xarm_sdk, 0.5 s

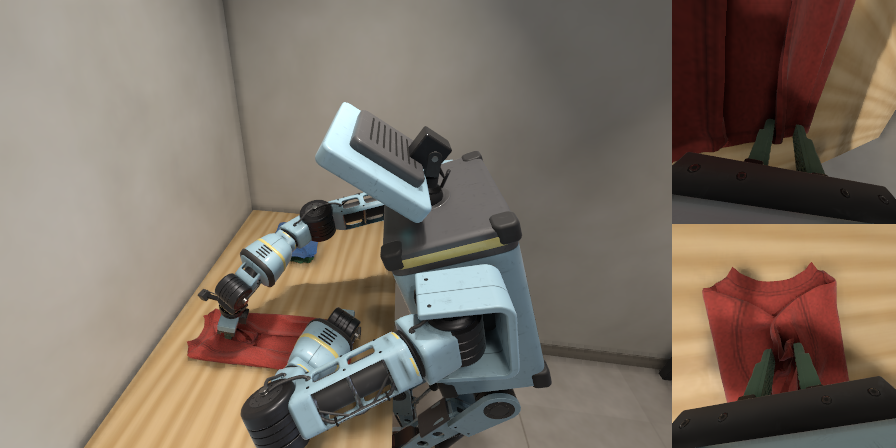R 609 32 822, 27 -18 -95, 6 -98 20, 27. L 267 -9 807, 0 -57 -82, 0 -82 57, 26. Base. Camera 205 697 1650, 11 -84 -54, -99 -14 1
right.set_servo_cartesian([609.4, 31.8, 821.8, 167.8, -14.7, 6.9])
right.set_gripper_position(207)
left.set_servo_cartesian([266.7, -9.0, 806.9, 145.5, -0.1, -0.1])
left.set_gripper_position(201)
base.move(0.0, 0.0, 0.0)

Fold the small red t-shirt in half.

right.set_servo_cartesian([598.1, 73.2, 829.5, 175.5, -18.6, 5.2])
left.set_servo_cartesian([267.6, 32.2, 821.9, 146.0, 0.4, 0.5])
base.move(-0.2, 0.0, 0.0)
